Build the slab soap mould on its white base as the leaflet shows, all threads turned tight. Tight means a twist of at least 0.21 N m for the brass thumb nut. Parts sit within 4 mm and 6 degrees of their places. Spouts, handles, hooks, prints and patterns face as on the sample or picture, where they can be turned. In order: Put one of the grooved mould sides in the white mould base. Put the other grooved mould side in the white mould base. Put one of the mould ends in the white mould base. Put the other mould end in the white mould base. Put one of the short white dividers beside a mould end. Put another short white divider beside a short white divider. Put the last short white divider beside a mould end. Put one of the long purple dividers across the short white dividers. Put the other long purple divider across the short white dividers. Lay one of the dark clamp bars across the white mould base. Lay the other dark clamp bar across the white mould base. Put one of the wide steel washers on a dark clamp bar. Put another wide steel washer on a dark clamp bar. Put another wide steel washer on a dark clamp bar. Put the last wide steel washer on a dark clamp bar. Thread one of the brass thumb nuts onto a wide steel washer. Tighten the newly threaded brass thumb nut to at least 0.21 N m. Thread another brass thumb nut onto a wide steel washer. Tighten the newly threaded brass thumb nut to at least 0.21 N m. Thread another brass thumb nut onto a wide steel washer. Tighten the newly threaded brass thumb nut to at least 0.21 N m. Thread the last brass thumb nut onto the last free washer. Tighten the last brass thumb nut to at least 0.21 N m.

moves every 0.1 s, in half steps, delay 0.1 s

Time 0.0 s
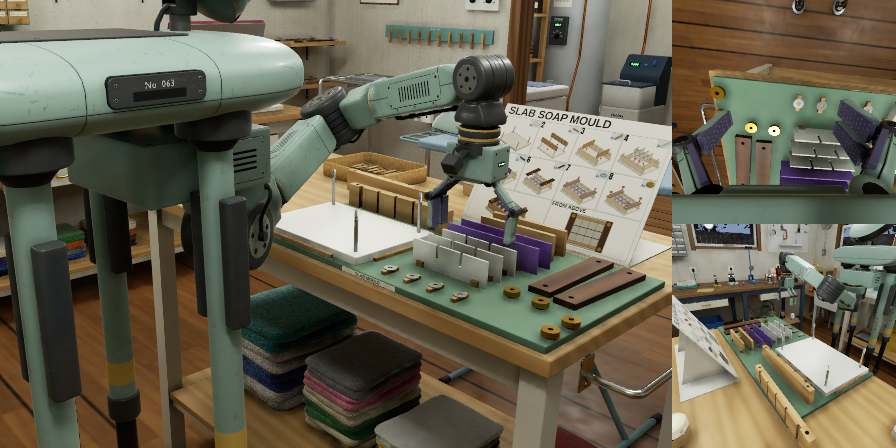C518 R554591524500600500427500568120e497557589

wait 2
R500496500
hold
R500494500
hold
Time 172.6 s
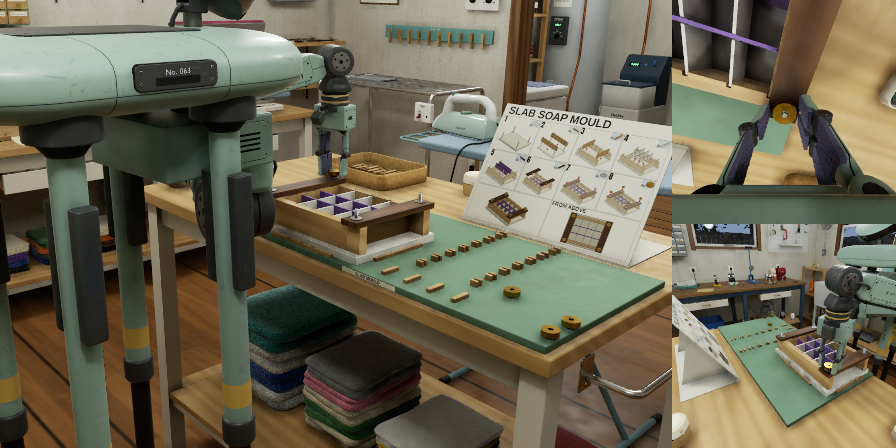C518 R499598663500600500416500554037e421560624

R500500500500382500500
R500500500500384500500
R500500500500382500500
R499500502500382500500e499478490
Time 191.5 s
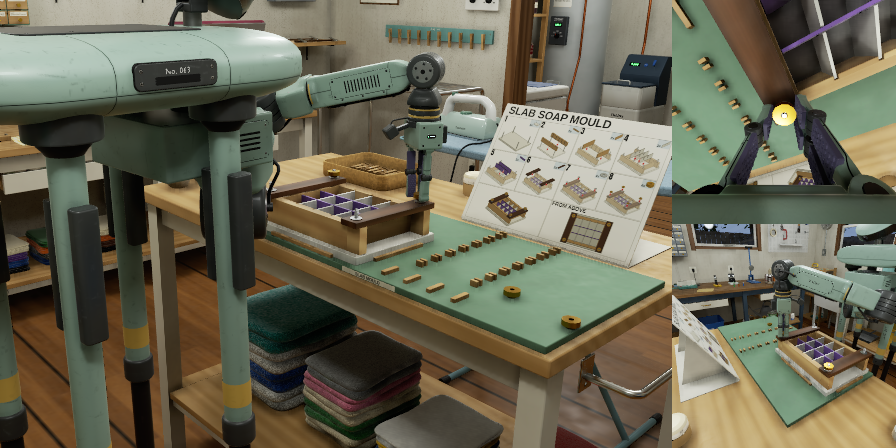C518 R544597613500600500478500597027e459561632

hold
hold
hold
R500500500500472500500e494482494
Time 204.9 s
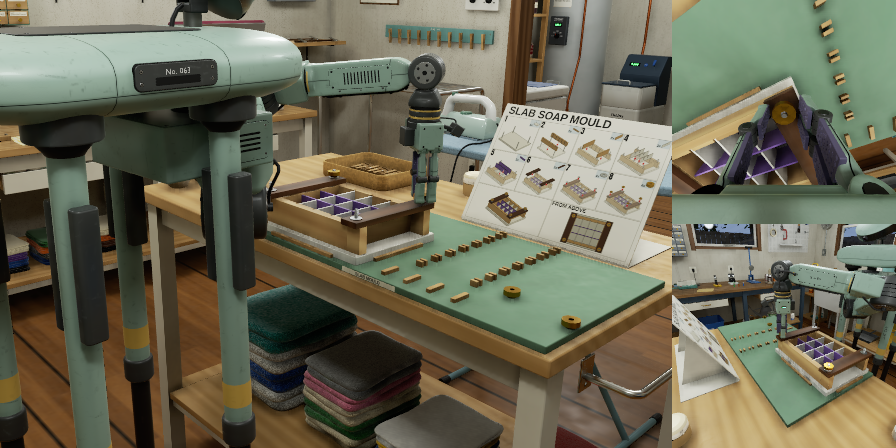C518 R544598613500600500537500407037e456551628

R500500500500382500500e500500500
R500500500500384500500e499494497
R500500500500382500500e500500500
R500500500500386500500e498496499
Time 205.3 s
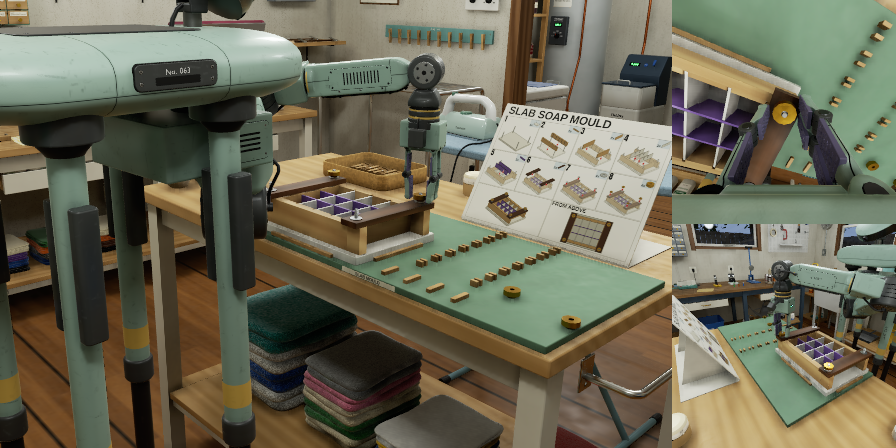C518 R544598613500600500594500465037e456551628

R501500498500400500500e501504503
R501500498500418500463e502510504
R501500498500452500500
R499500502500488500500
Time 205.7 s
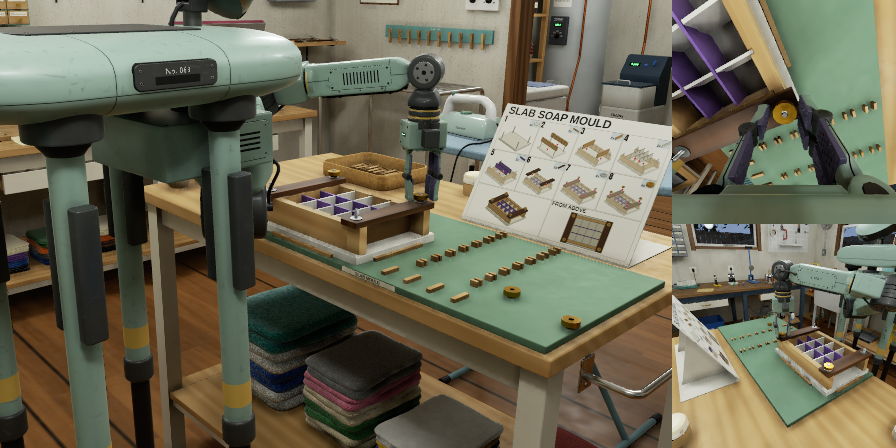C518 R544598613500600500594500534035e456552629

R499500502500528500500
R500500500500558500500
R500500500500586500500
R500500500500606500500e514542516
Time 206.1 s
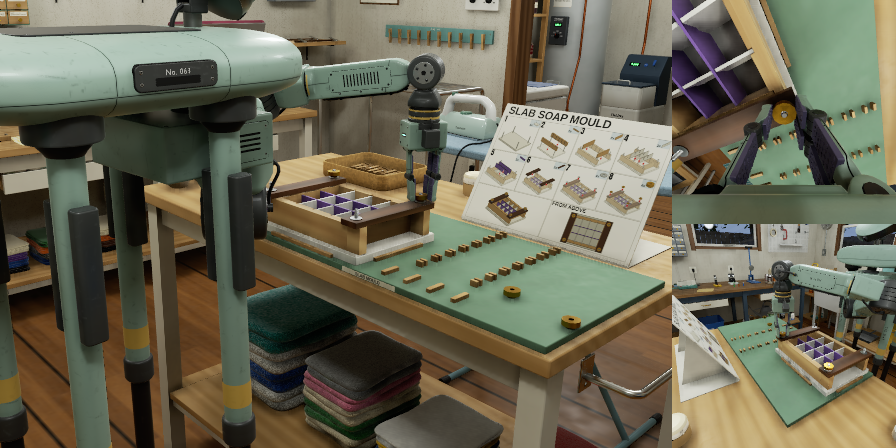C518 R544598613500600500597500523027e457554629

R500500500500616500500e508526510
R500500500500616500500e502510504
R500500500500618500500
R500500500500616500500e502502501
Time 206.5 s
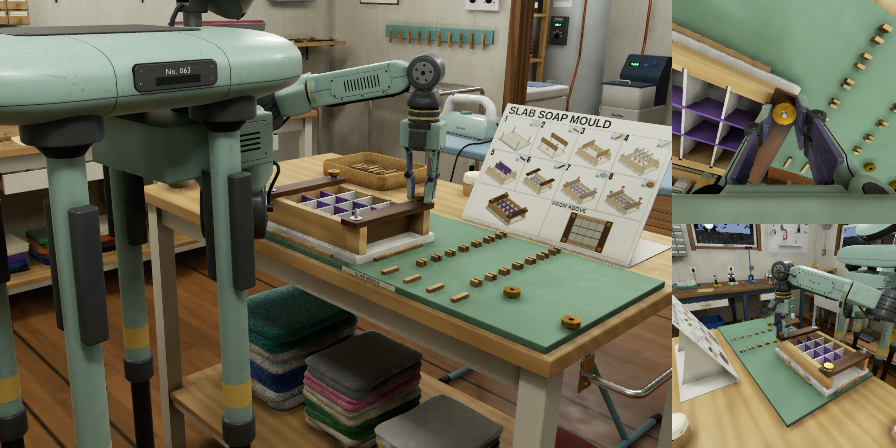C518 R544598613500600500586500449027e458559631

R500500500500616500500e501496498
R500500500500616500500e498490496
R500500500500616500500
R501500498500616500500e500498500
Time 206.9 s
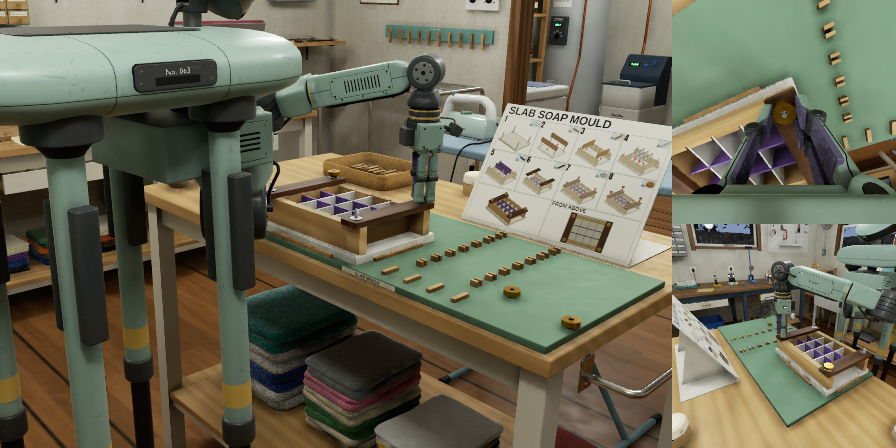C518 R544598613500600500531500405027e458559631

R501500498500620500500e502502501
R501500498500618500500e498488496
R501500498500618500500
R499500497500616500500e500500500
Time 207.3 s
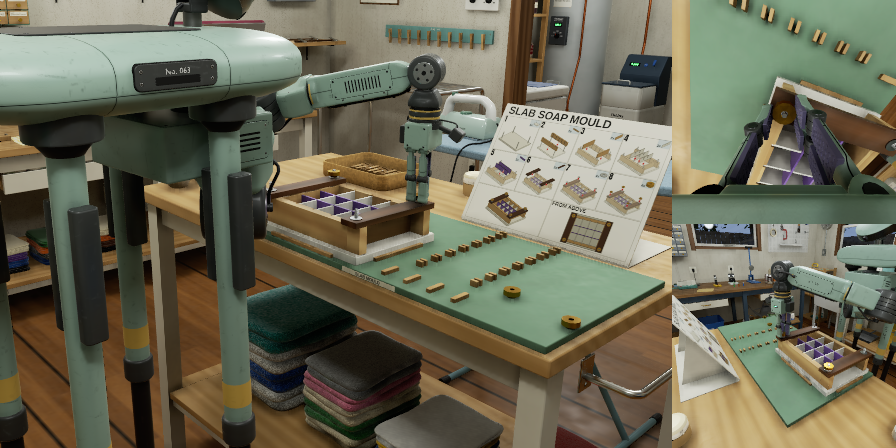C518 R544598613500600500443499418027e459559631

R499500497500618500500e500500500
R499500497500616500500e497492498
R499500497500616500500e500500500
R499500497500618500500e501508503
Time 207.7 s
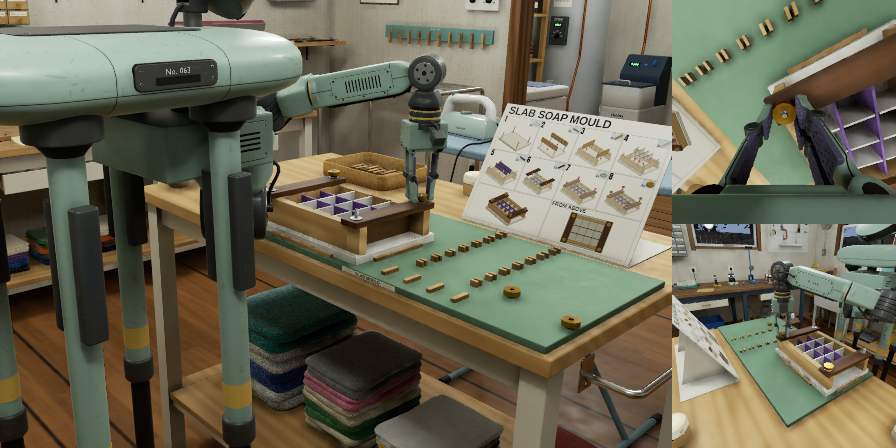C518 R544598613500600500401500485027e459559631

R499500497500620500500e497502501
R498500499500616500500e497502501
R498500499500600500500e495490497
R498500499500580500500
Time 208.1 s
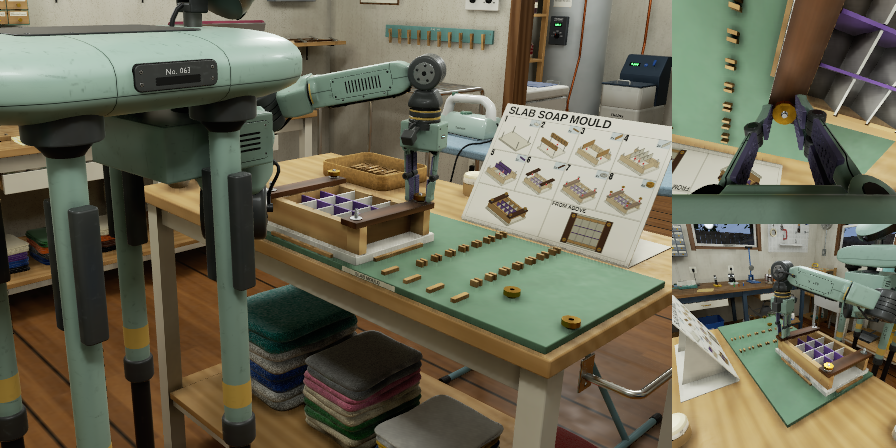C518 R544598613500600500421500561027e459560631

R502498501498548499500e498498499
hold
hold
hold
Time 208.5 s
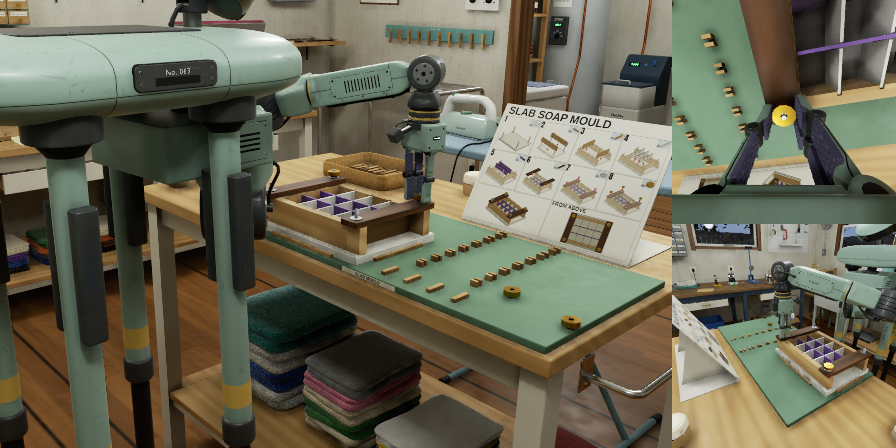C518 R544598613499600500447500585026e458559631

R502498501501502498513
hold
hold
hold
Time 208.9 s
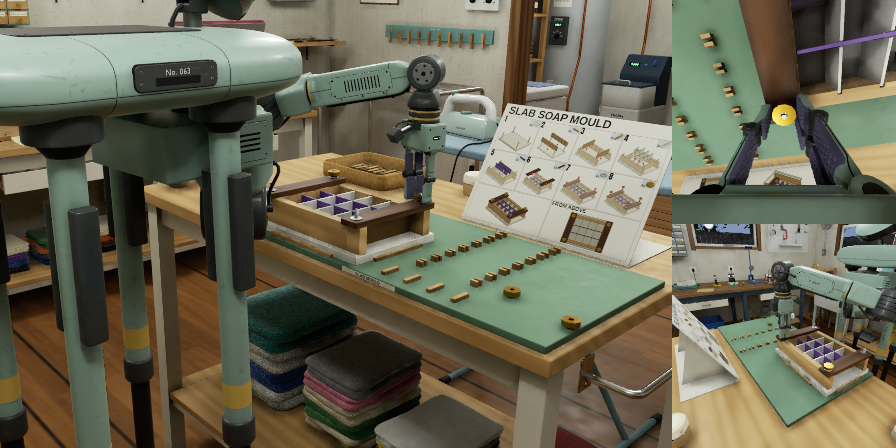C518 R544598613500600500448500585034e458559631

hold
hold
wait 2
R501492498
R502482497500498500500
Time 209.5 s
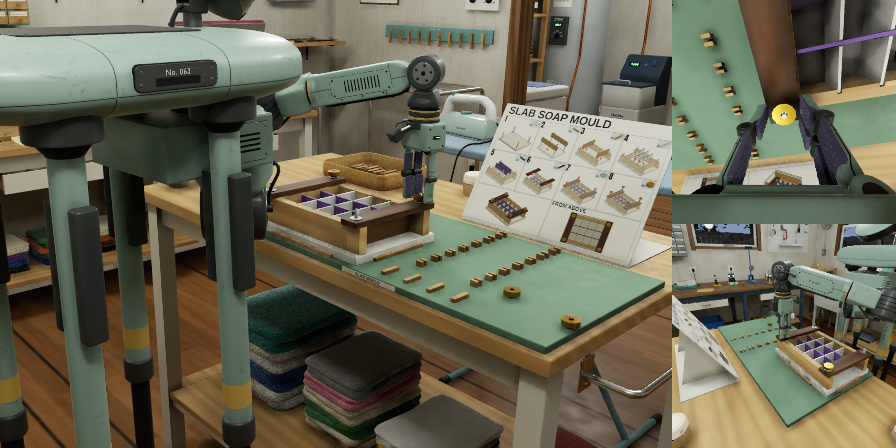C518 R544598613500600500448500586040e458559631

R506466487500486500500
R510456476500472500500
R520462453500448500500
R529478434500426500503
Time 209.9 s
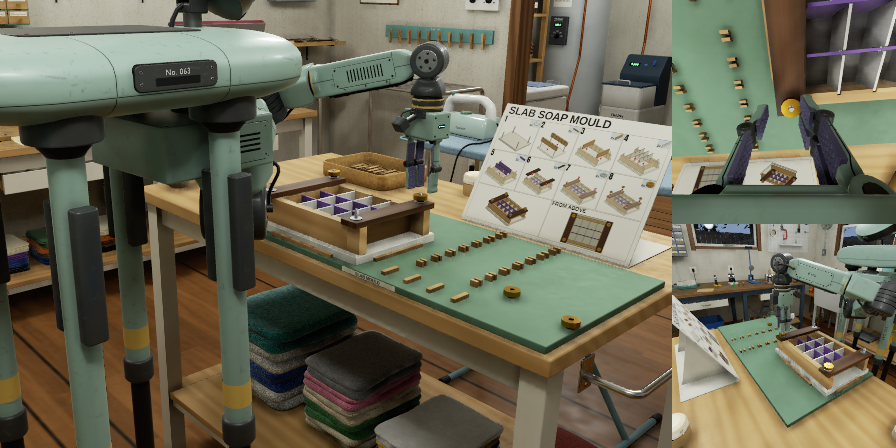C518 R546591609500600500437500578040e460555630

R537492417500410500500e548466480
R540498409498400499500e561486486
R540500409498398499500e567496487
R539500411498396499500e569498484
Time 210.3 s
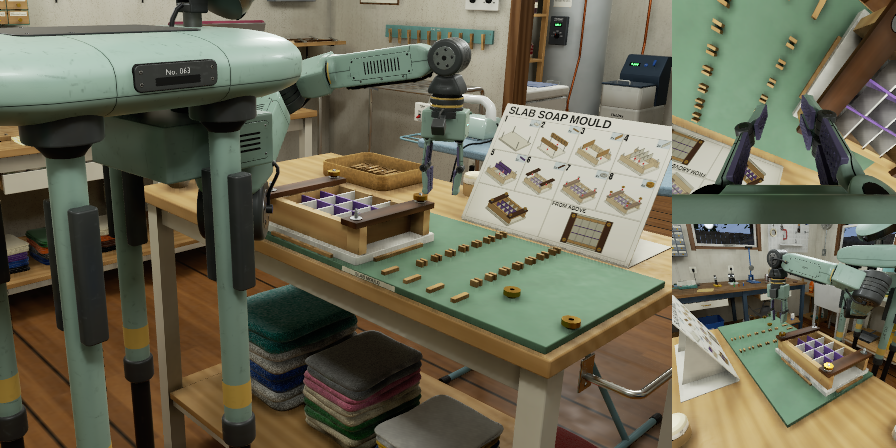C518 R553589593500600500403500525043e469548626

R541500408500396500500e575502481
R540502409498396499500e578506478
R541508408498396499500e575504474
R539516407498394499500e575508471
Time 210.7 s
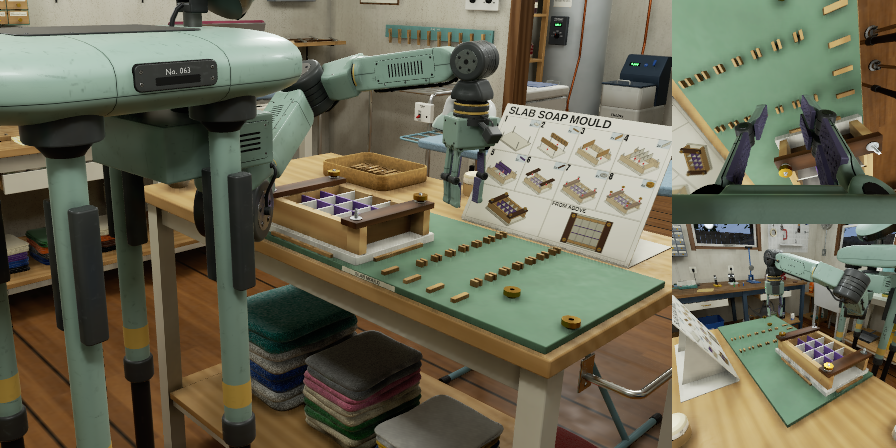C518 R561589574500600500411500454043e484547621

R539536407500396500500e582522471
R540556409500394500500e578526469
R540570412498398499500e574532468
R538578413499400497500e568522462
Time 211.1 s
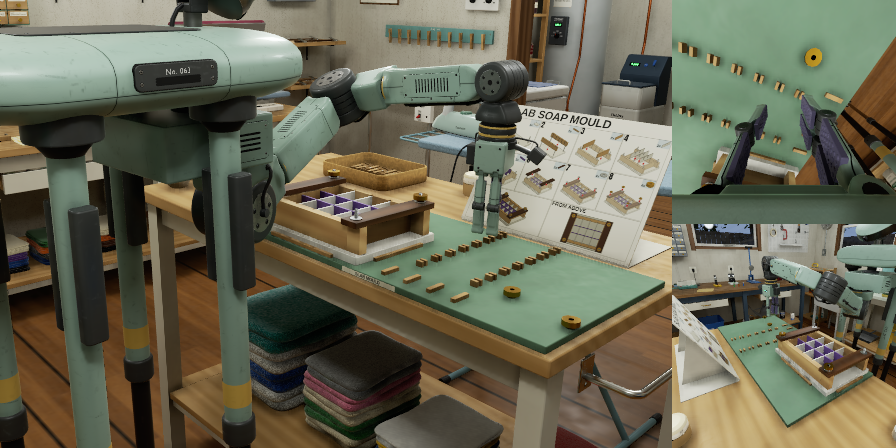C518 R568596558499600500455500410043e501551615

R532572426501416498500e561528467
R526562439500430500500e555536473
R517540461498454499500e533528485
R509520482498476499500e513512494
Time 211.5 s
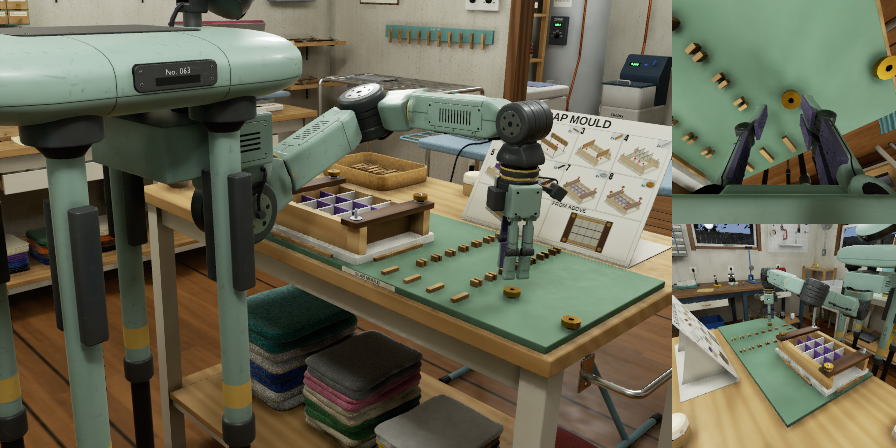C518 R575612541499600500519501402043e514557608

R501506494
R501502498
hold
hold
hold
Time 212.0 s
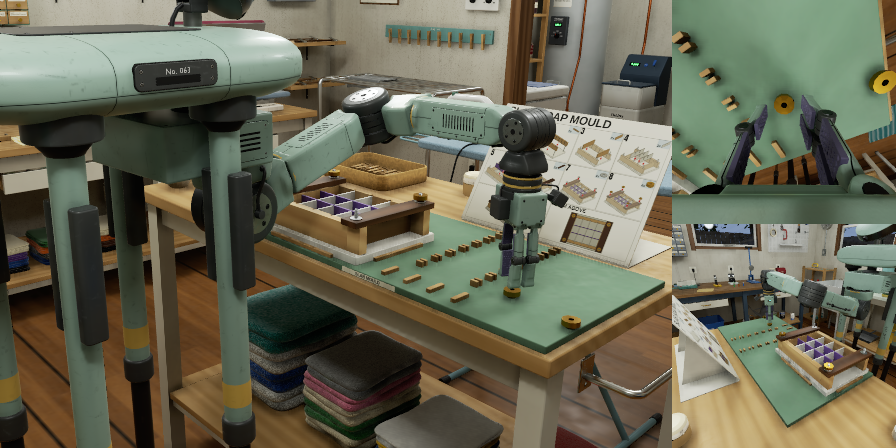C518 R576613539500600500525500403043e516558607

R500506500
R502512501
R502524501
R502530501
R500528500
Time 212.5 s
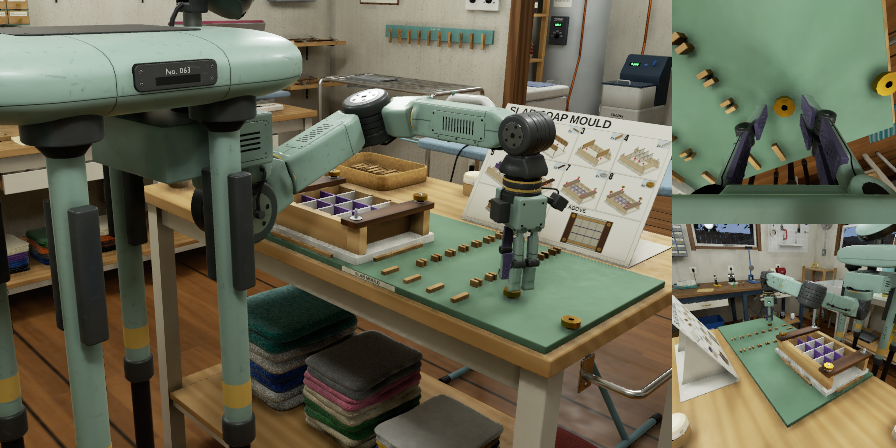C518 R576616539500600500525500403043e516559607

R501518498500498500476
R500508500
R500504500501502498500
hold
